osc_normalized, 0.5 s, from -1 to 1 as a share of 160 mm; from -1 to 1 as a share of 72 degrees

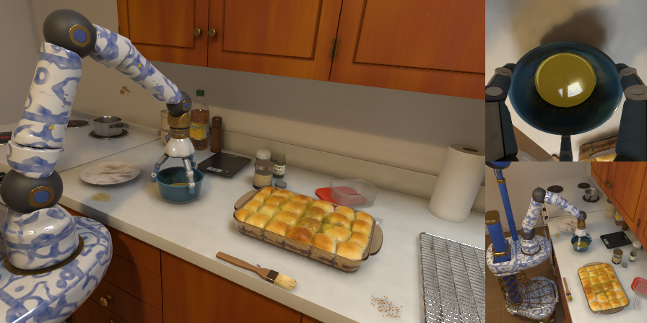R 450 -90 57, 1 0 -100, 54 -84 1, 142, tips 0 -84 144, 72 41 145, -72 41 145. Camera -255 -658 486, 83 41 -37, 46 -88 7

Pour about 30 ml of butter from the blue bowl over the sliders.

[0.011, -0.158, 0.370, -0.007, -0.012, -0.034, -0.89, 0.000, 0.036, 0.001, -0.032, -0.027, 0.002, 0.042, -0.022, 0.000]
